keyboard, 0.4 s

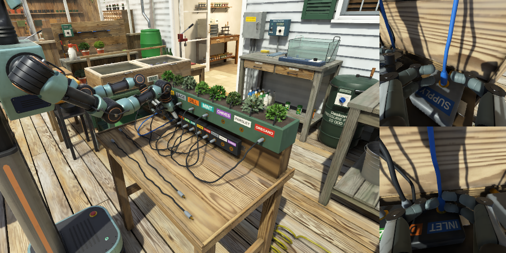R -116 580 1184, 15 96 24, -64 -9 76, 5, tips 0 -14 129, 12 6 131, -12 10 131. L -214 573 1289, 48 85 -21, -56 48 68, 25, tips 0 22 129, 12 -20 130, -12 -21 131. Base. Camera 629, -1 47 89, 100 3 0

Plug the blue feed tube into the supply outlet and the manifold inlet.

R> a12 f2 s10 q2 x5 L> d1 f2 w1 x1 B 1 0 0.1
